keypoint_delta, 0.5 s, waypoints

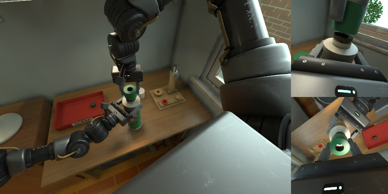R -66 372 351, 0 100 0, -99 0 -11, 54. L -58 452 360, 68 -2 74, 74 0 -68, 83. Base. Camera 659, 0 76 65, 100 0 0

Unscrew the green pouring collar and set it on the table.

R550510540485500466515500534 L499507501494505506509506493 B501500500
